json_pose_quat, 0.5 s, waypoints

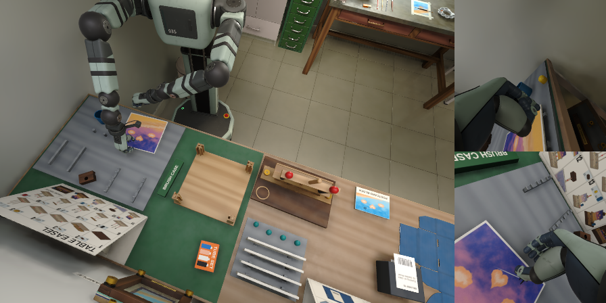R 570 -155 56, -42 4 -91, 90 -8 -43, 25, tips 12 20 104, 17 58 105, 3 59 105, -11 59 102. L 364 -188 65, 5 -34 -94, -13 93 -34, 0, tips 18 -37 68, 15 -39 104, 5 -37 63, -8 -34 56. Base. Camera 937 326 962, -42 -4 -91, -18 98 3
{"right": {"position": [0.570, -0.155, 0.056], "rotation": [0.160, -0.719, -0.660, 0.148], "gripper": 0.025, "thumb": [0.012, 0.020, 0.104], "index": [0.017, 0.058, 0.105], "middle": [0.003, 0.059, 0.105], "ring": [-0.011, 0.059, 0.102]}, "left": {"position": [0.364, -0.188, 0.065], "rotation": [0.013, -0.070, 0.982, -0.174], "gripper": 0.000, "thumb": [0.018, -0.037, 0.068], "index": [0.015, -0.039, 0.104], "middle": [0.005, -0.037, 0.063], "ring": [-0.008, -0.034, 0.056]}, "base": [0.000, 0.000, 0.000]}

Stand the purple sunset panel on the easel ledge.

{"right": {"position": [0.570, -0.155, 0.024], "rotation": [0.159, -0.719, -0.661, 0.144], "gripper": 0.026, "index": [0.018, 0.058, 0.105], "ring": [-0.011, 0.058, 0.102]}, "left": {"position": [0.363, -0.188, 0.065], "index": [0.015, -0.040, 0.105], "middle": [0.005, -0.037, 0.062]}}
